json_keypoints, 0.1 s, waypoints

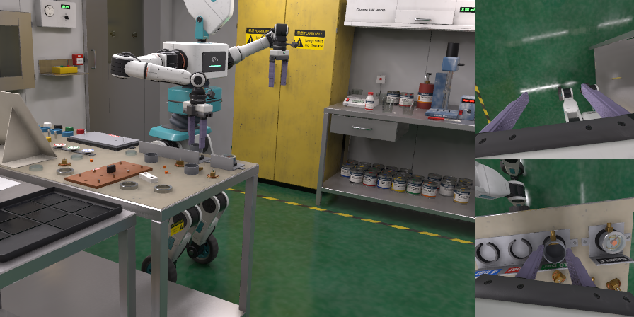R 337 -406 67, 0 0 -100, 97 -24 0, 53. L 382 219 272, 0 0 -100, 0 -100 0, 128. Base. Camera 1422 -1969 512, -48 84 -25, 86 51 5
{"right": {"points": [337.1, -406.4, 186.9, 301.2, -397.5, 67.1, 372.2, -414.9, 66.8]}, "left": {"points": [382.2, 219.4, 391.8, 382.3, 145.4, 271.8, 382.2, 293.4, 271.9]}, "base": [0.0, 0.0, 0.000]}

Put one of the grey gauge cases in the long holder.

{"right": {"points": [336.0, -407.0, 178.6, 304.8, -399.2, 58.6, 367.1, -413.9, 58.6]}, "left": {"points": [382.0, 219.6, 391.9, 382.1, 145.5, 271.9, 382.0, 293.5, 271.8]}, "base": [-0.4, 0.0, 0.000]}
